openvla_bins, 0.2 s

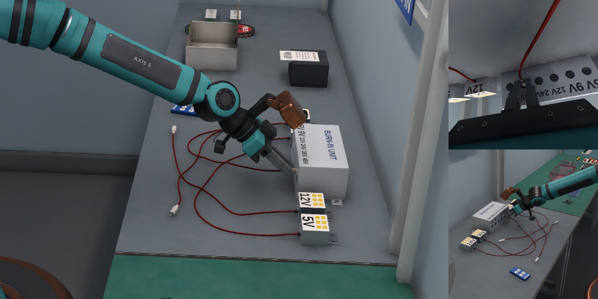R 140 38 1694, 70 64 32, 3 -47 88, 11. Camera 1684, 3 -88 -48

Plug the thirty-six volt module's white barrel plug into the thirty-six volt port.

131 128 128 128 128 128 1
